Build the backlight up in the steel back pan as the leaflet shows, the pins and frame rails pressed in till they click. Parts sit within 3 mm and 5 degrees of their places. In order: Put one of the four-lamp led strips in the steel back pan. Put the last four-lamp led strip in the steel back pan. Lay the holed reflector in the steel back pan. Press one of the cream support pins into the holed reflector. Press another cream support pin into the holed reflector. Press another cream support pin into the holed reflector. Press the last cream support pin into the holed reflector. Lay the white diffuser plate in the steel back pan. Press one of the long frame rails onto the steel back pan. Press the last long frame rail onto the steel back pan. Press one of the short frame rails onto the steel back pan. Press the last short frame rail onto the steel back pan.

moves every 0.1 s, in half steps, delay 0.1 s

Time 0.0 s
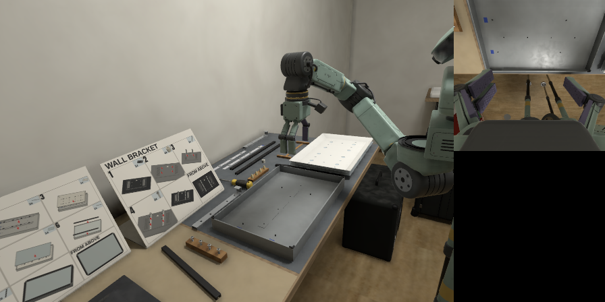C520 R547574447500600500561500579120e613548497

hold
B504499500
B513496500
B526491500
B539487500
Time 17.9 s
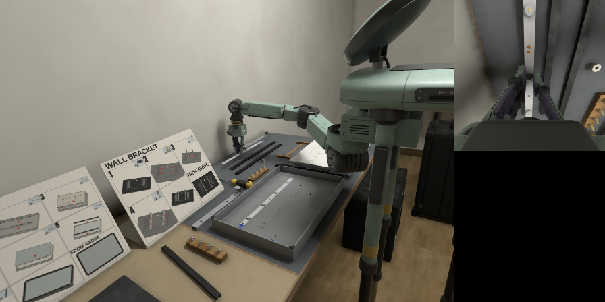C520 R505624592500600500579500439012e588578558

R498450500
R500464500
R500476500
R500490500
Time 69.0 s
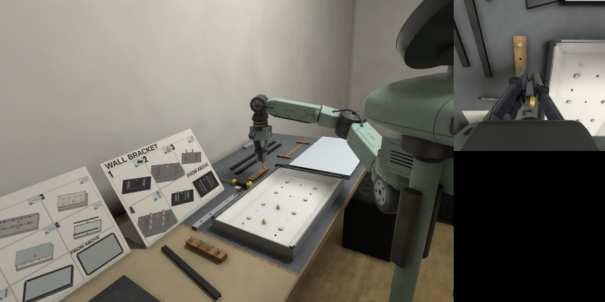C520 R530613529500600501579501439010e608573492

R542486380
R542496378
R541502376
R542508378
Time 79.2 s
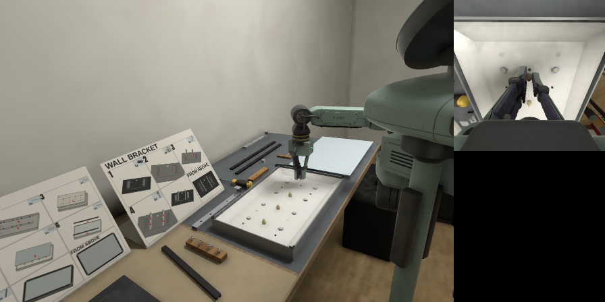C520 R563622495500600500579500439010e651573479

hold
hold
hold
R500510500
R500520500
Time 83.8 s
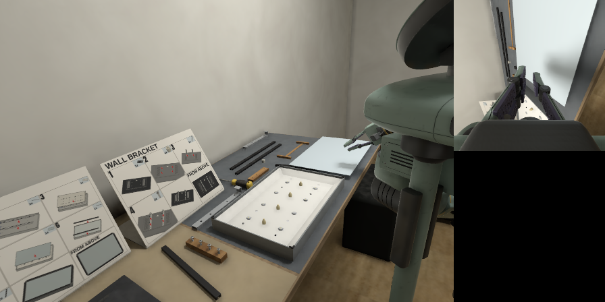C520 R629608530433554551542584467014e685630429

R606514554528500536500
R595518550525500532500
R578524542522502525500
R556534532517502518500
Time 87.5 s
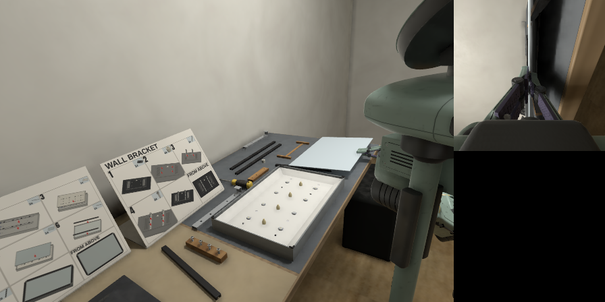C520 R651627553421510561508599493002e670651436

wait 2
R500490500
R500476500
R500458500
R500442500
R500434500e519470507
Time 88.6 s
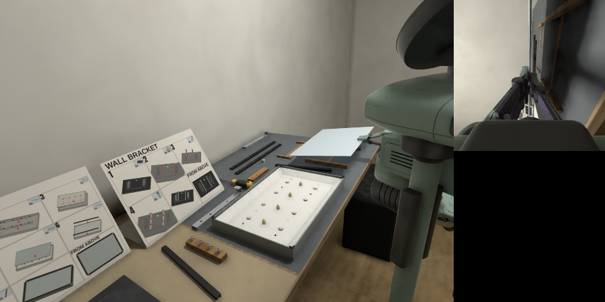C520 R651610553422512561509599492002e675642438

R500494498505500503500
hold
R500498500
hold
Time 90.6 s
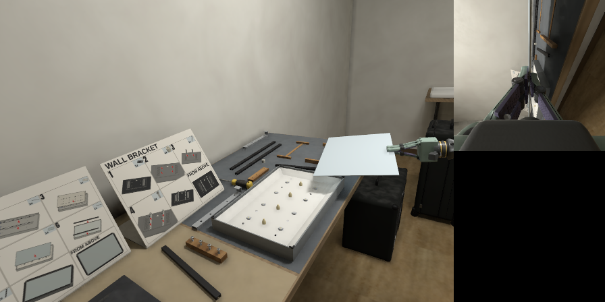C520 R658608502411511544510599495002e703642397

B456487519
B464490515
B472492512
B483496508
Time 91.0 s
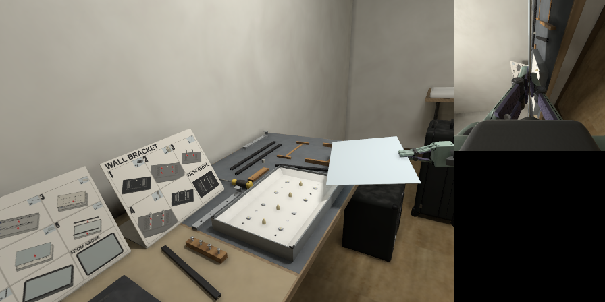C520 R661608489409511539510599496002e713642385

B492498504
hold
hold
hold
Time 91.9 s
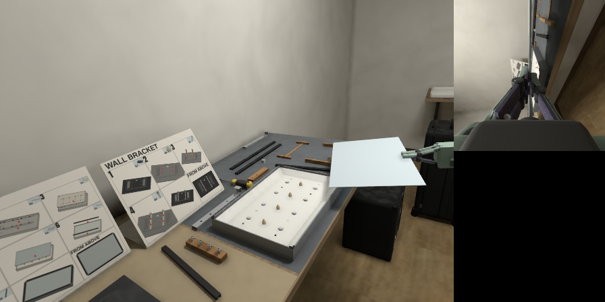C520 R661608486408511538510599496002e715642382

R431484470503504504500
R411484461503504504500
R396484456503506504500
R389486451501506504500
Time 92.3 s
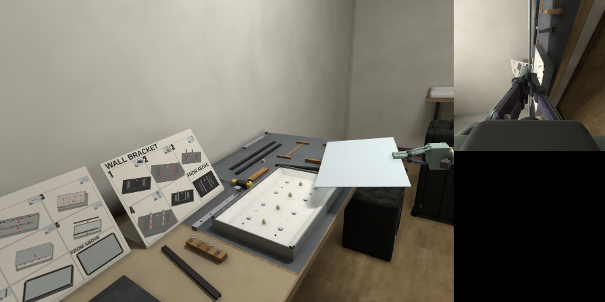C520 R647605481410510543510599496002e714647379

R389490451501506504500
R391494452503506504500
R391498452503504504500
R389502451501504504500
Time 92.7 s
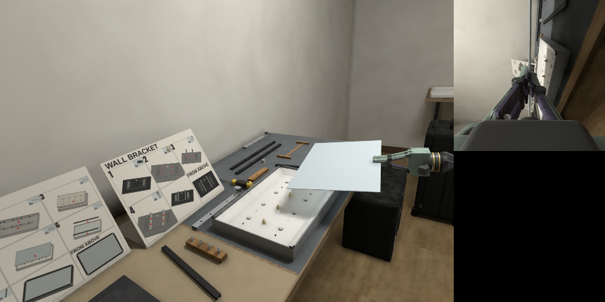C520 R623603470414509549508600496002e710653377

R391504452501506504500
R389508451503506504500
R389512451503504504500
R389516451503504504500
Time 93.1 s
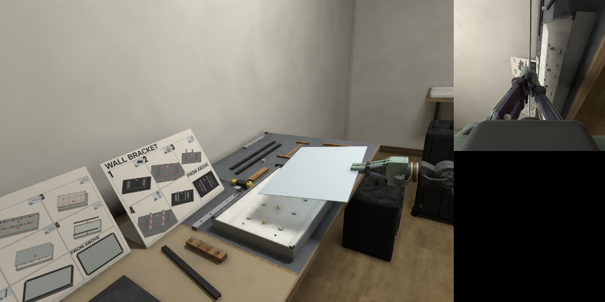C520 R599605460417508555507600495002e702657380

R389518453503506504500
R400524455503506504500
R413528461503504504500
R435530472
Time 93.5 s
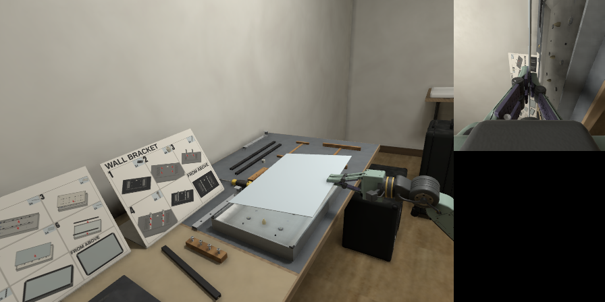C520 R576609450420507560505600496002e684665382

R456530481500500502500
R480522491
R493514497502500502500
hold
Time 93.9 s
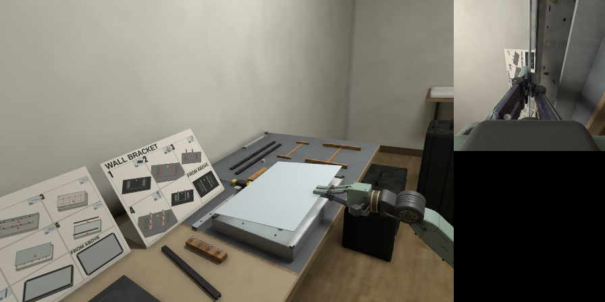C520 R565615446421507561505600496002e675671379

R502500500
hold
hold
hold
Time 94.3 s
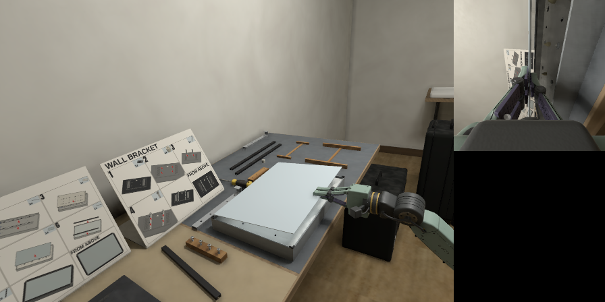C520 R566616446421506561505600496002e675671378

hold
R500498500
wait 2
R500502500502502502500
R500504500
R500506498502502502500
R502506500
R502504498501502504500
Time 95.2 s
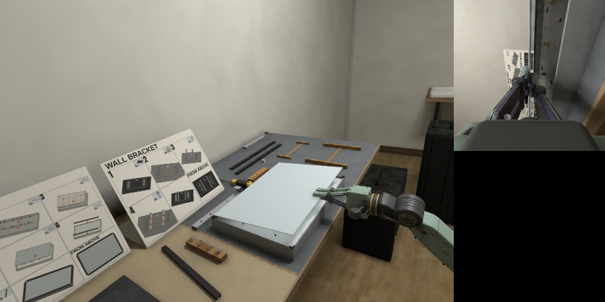C520 R566617446422506562505600497002e675672376

hold
hold
hold
R500504500
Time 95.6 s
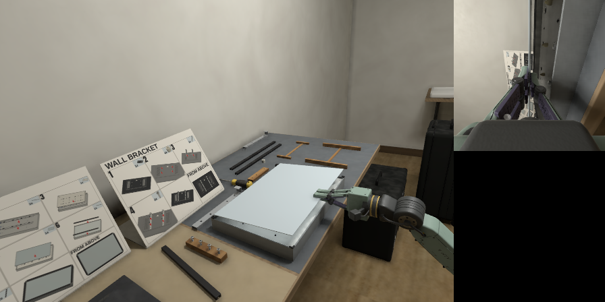C520 R566618445422506563504600496002e674673375

R500510500e503502493
R498516502e502504489
R498516502e498508484
R498512500
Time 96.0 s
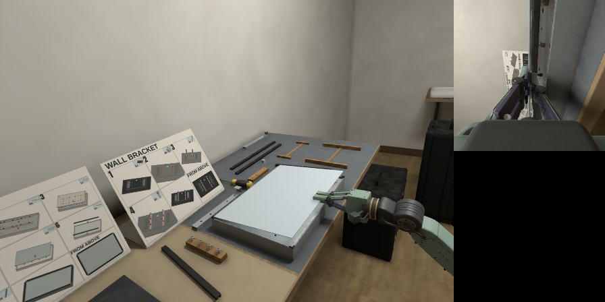C520 R566621446422506563505600496002e675674374

R498508502
hold
R500500500
hold
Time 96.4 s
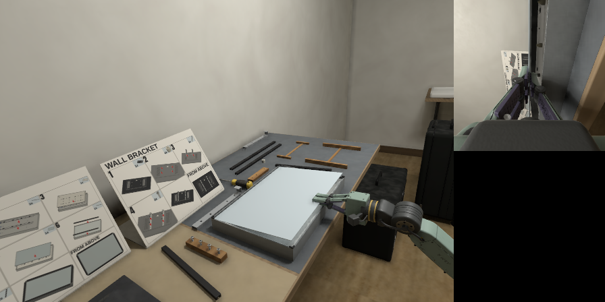C520 R565622446422506563504600496002e674675372

hold
hold
R498492502500500500500
R497488505495500495514
R494488503490500487506
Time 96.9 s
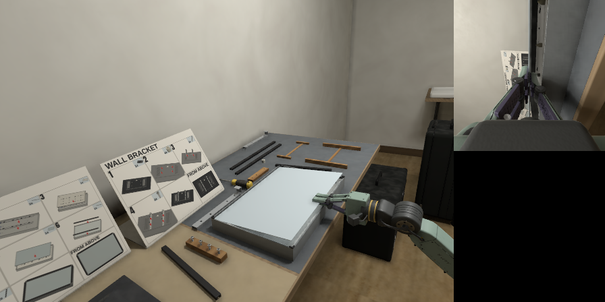C520 R565622446422506563505600496002e674674373

R496490503485500482516
R496492503480500475500
R497496505477500469516
R495498505474500466500
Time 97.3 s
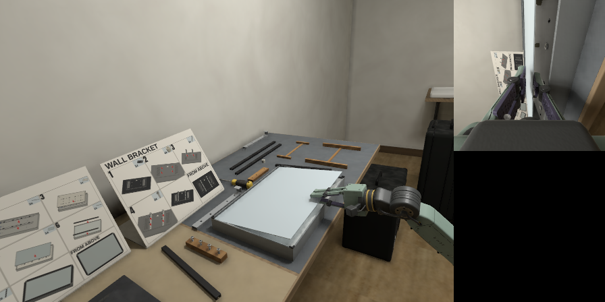C520 R564620447425524561519597485016e675665387

R494500503472500466509
R496500503472500466500
R498498502473500468503
R500496500478500473500
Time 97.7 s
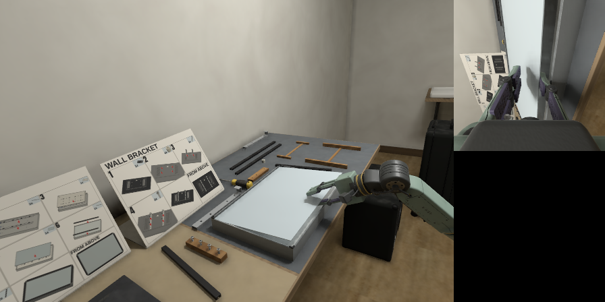C520 R563620447435554553542584466033e671646405

R504496497484500478500
R507492495492500489500
R509490491497500496500
R511492492
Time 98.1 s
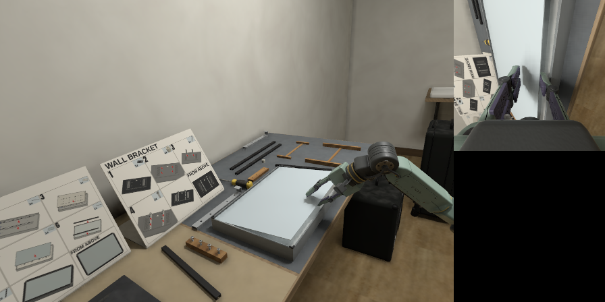C520 R564619447444569546554572457035e667635412

R513496492
R513498490
R512500488
R512498488
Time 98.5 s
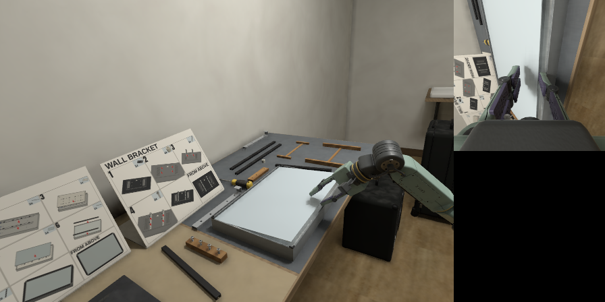C520 R566618445444569546554572457035e669635412

R515496490
R517488489
R516480487
R511484490
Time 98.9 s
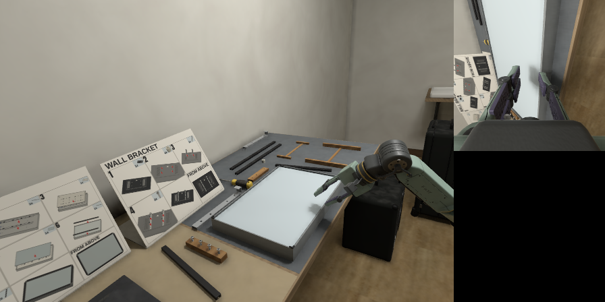C520 R570617442444569546554572457035e671635411

hold
hold
hold
R500496500
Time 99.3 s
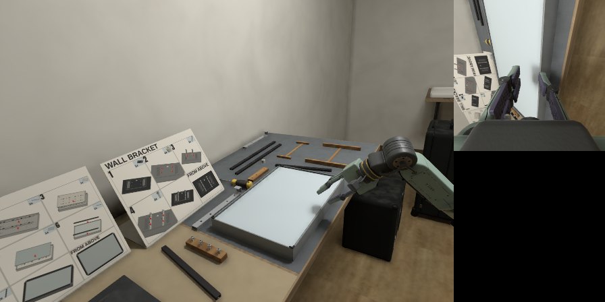C520 R571615441444569546554572457035e671634412

R500494500
R500492500e492500501
R498494500
hold
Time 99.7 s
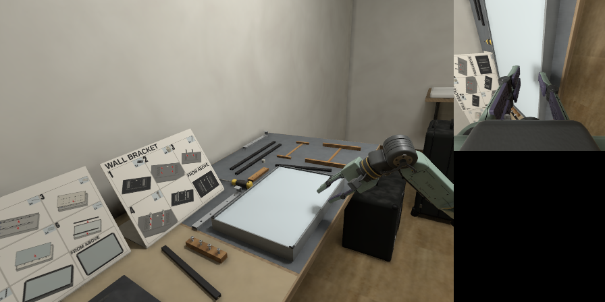C520 R571613441444569546554572457035e671633412

hold
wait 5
Re513486504
Re534462509
Re551442512
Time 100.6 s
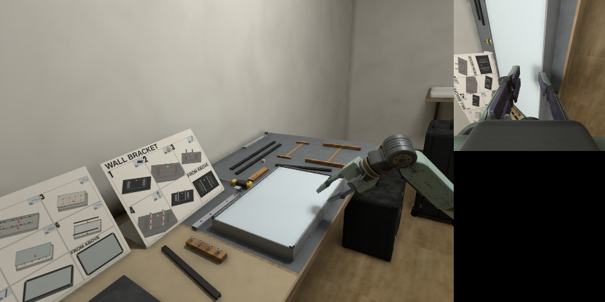C520 R571613441444569546554572457035e671632413

Re548436511
Re548432509
Re545428505
Re543424501
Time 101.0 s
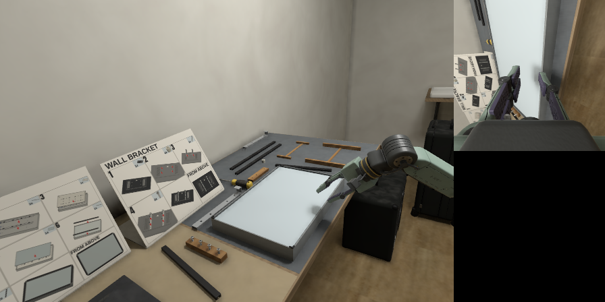C520 R571613441444569546554572457035e681619415

Re538420498
R502500500e530438497
hold
R500500500498500500500
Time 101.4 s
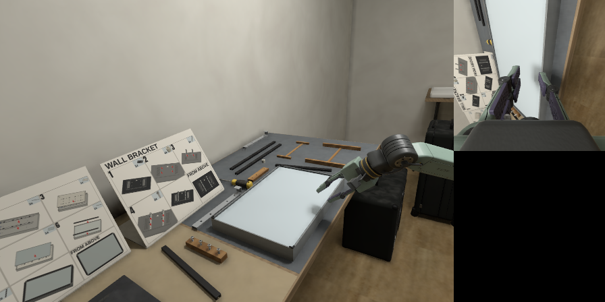C520 R571613441444569546554572457035e689603415

hold
hold
hold
B502499500
B507496500
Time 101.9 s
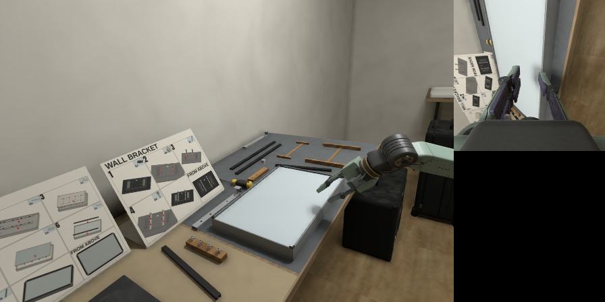C520 R571613441444570545554572456035e689602415

B513492500
B519488500
R500502502 B525484500
B531481500
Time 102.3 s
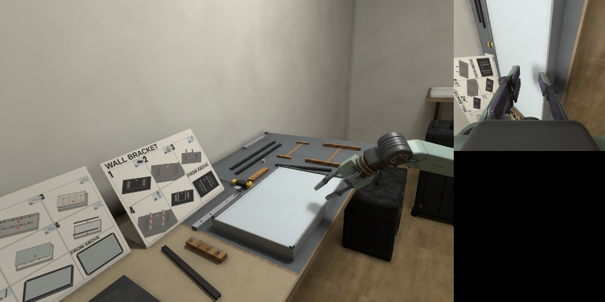C520 R570613447444570546554572456035e689603421

B536478501
B541474501
B545471500
B549469500
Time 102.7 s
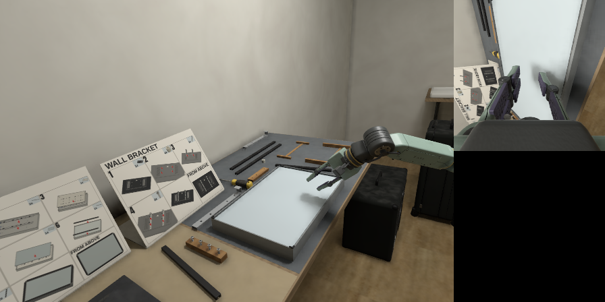C520 R568613465444570545554572456035e687603439

B553467501
B556465501
B559463500
B561461500
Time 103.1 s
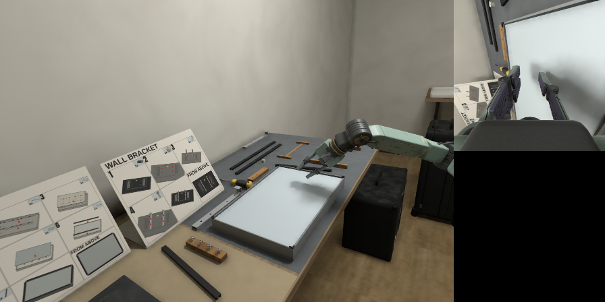C520 R566613491444570545554572456035e684603465

B561461501
B561461501
B560462501
B560462501
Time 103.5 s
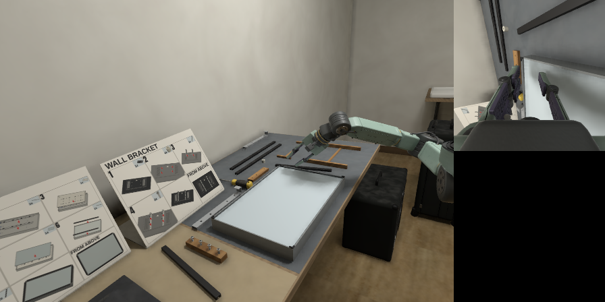C520 R563613522444570545554572456035e682603496

B560463501
B556465500
B553467500
B550468500
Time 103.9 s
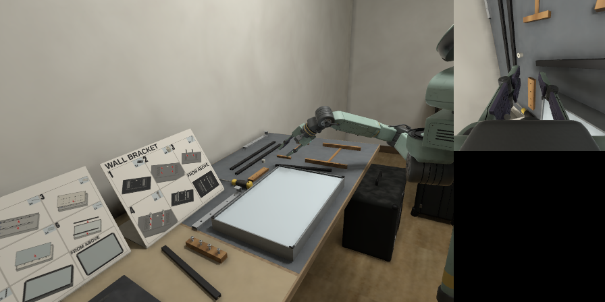C520 R560614552444570545554572456035e679603526

B546470501
B541474501
B536477500
B530481500
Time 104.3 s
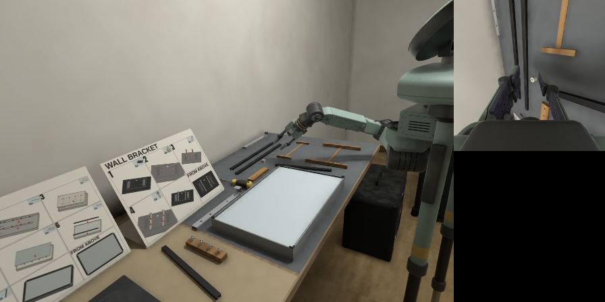C520 R557613576444570545554572457035e676603550

B526484500
B519488500
B513492500
B507496500
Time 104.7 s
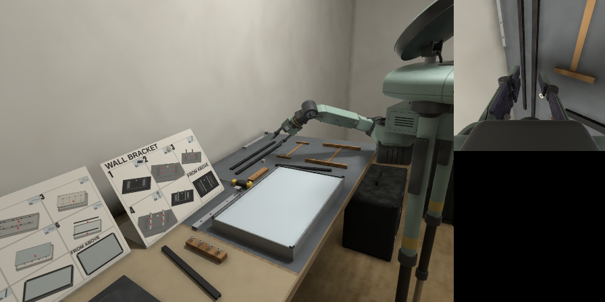C520 R556614589444570545554572456035e675603564

hold
hold
hold
hold
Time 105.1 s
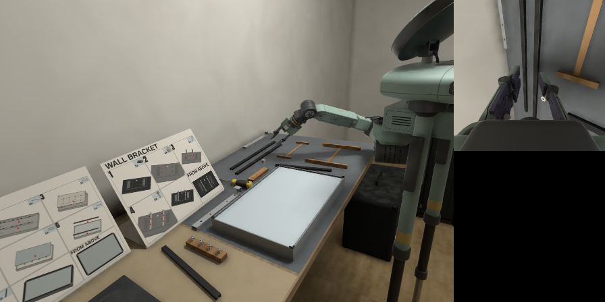C520 R556613591444570545554572457035e675603566

hold
R491500507495500493496
R478500518487500484492
R458500531478500473500
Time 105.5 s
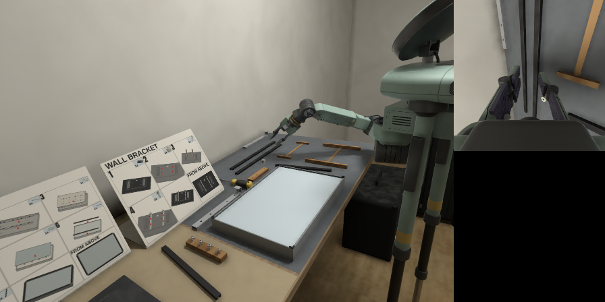C520 R555613592447573543557569455034e673601566

R443500537470500462500
R436502532467498459500
R433506527469498458500
R435508524469500460500
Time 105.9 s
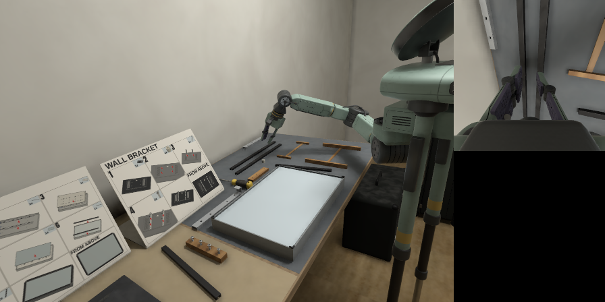C520 R543614600469592524572539443027e650588571

R440510520474500466500
R448514514477500469500
R459514509484500474500
R470512505489500481500
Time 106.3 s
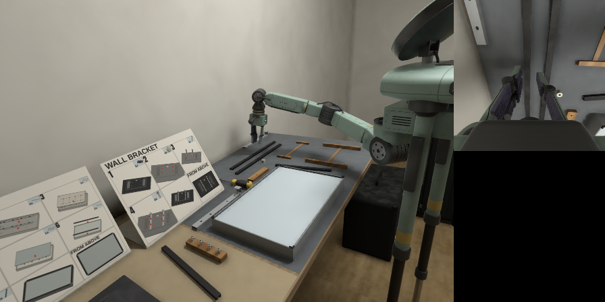C520 R530616603494600503579507439027e617580567

R484508502494500491500
hold
hold
R500500502502500500500
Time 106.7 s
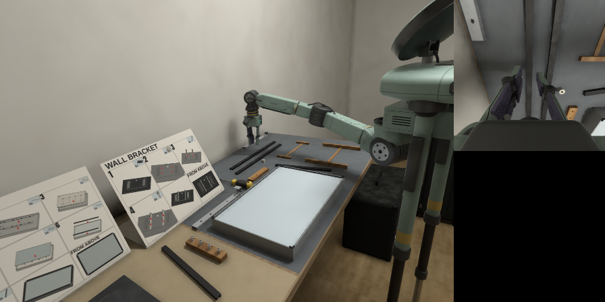C520 R527618603500600499579500439027e603579561

hold
R500500500
hold
hold
hold
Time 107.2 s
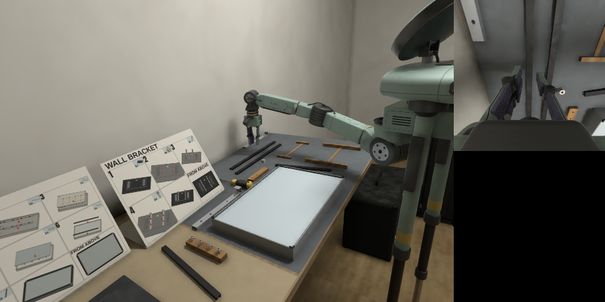C520 R527618604500600500579500439027e604579561

hold
hold
R502500498
hold
R500500500
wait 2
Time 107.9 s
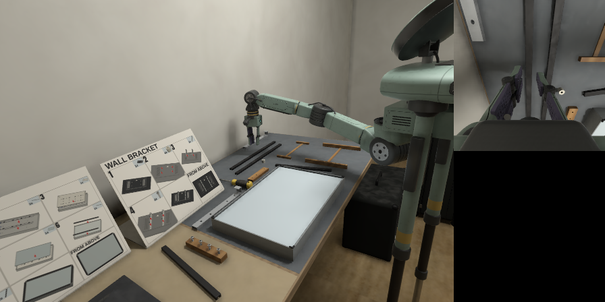C520 R527618603500600500579500439027e604579561

R500508500
R500518500
R500536500
R502550500
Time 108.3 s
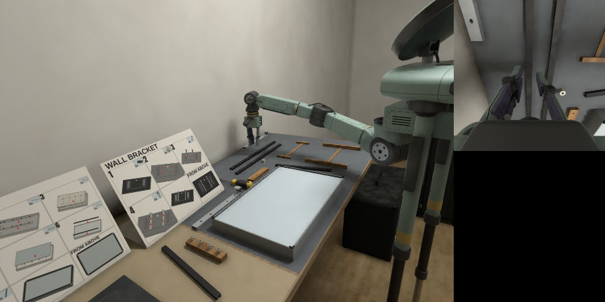C520 R527619603500600500579500439027e604580562

R502556500
R500546500
R500532500
R500518500
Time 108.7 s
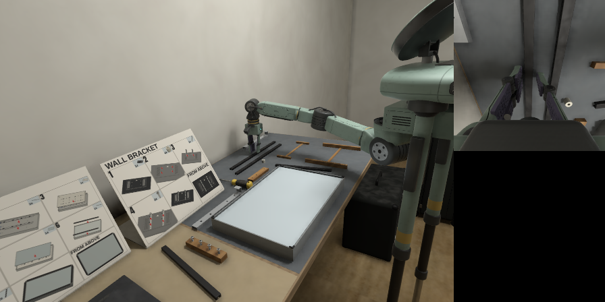C520 R527630603500600500579500439027e607586564

R500510500
hold
hold
R500498500500500500473
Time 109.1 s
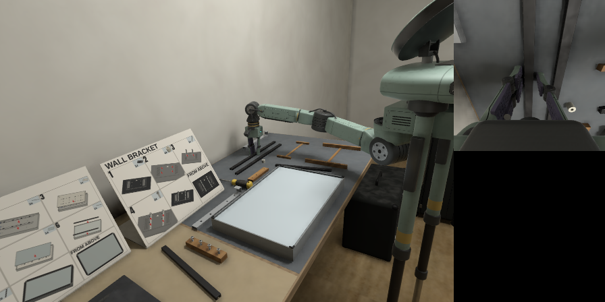C520 R527633603500600500579500439027e607587564

hold
hold
hold
hold
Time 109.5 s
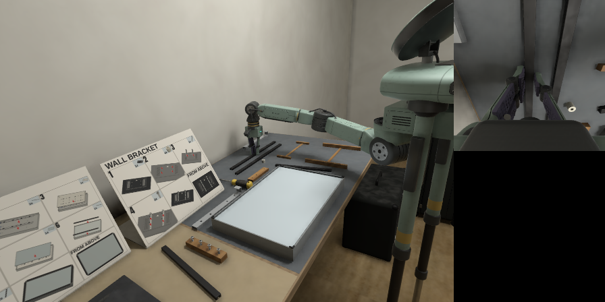C520 R527633603500600500579500439017e607587564

hold
hold
hold
R500492500
R500482500
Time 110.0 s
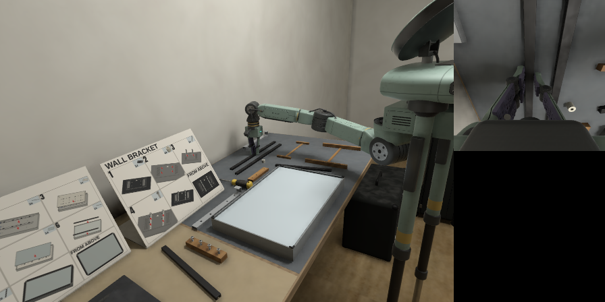C520 R527633603500600500579500439016e607587564

R500464500
R500448498
R499434494
R498430488
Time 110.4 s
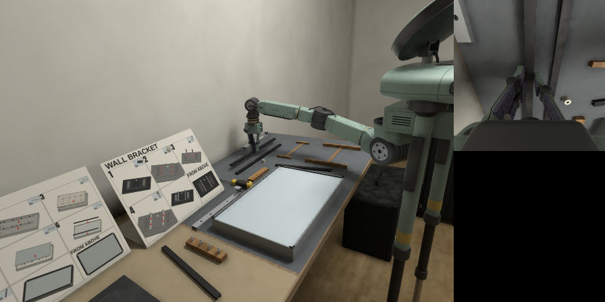C520 R527626603500600500579500439016e606583563

R495438468
R491448445
R485460417e516474499
R482470396e518462497
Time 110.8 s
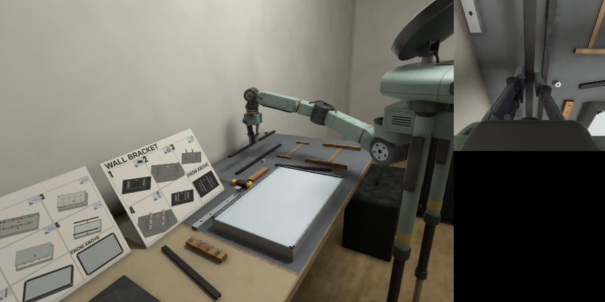C520 R526612597500600500579500439016e606577562

R482480383e517466495
R481486379e505476493
R481490378e493486493
R480492374
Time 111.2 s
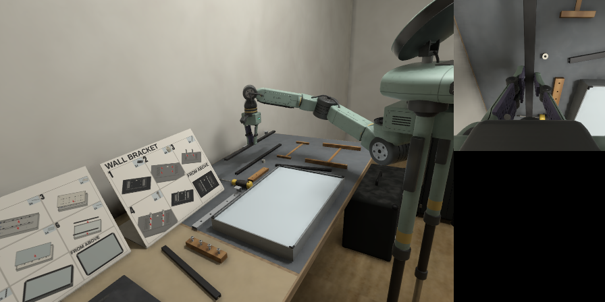C520 R523607576500600501579501439016e609570561

R478494374
R478498372
R478502376
R478504374
